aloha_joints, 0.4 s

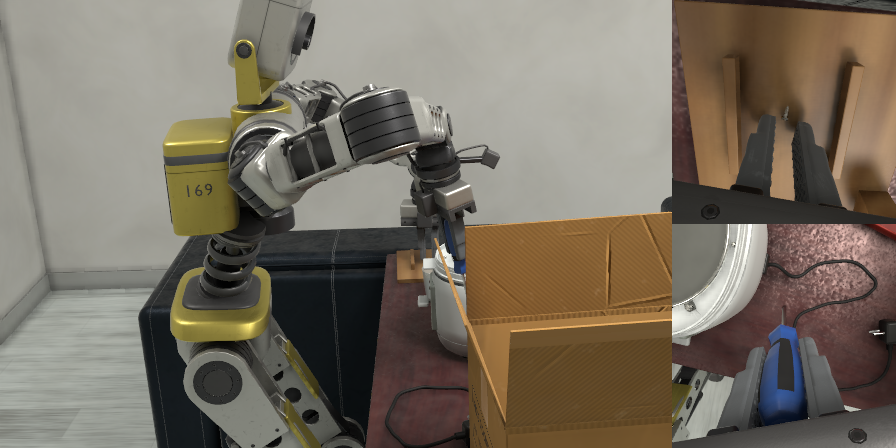R joints 130 51 -122 135 -83 68 -121, 342 -166 250, 19 7 -98, 33 -94 0, 24. L joints 60 75 -89 106 74 -66 110, 359 374 30, 0 0 -100, 97 -25 0, 15. Torso joints 395. Base. Camera 128 -1618 817, 1 94 -33, 100 -4 -7
[1.046, 1.315, -1.546, 1.856, 1.291, -1.148, 1.913, 0.13, 2.268, 0.891, -2.136, 2.361, -1.443, 1.179, -2.113, 0.22, 0.395, 0.000, 0.000, 0.000]

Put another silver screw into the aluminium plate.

[1.038, 1.311, -1.548, 1.850, 1.287, -1.139, 1.921, 0.13, 2.268, 0.891, -2.136, 2.361, -1.442, 1.179, -2.113, 0.00, 0.395, 0.000, 0.000, 0.000]
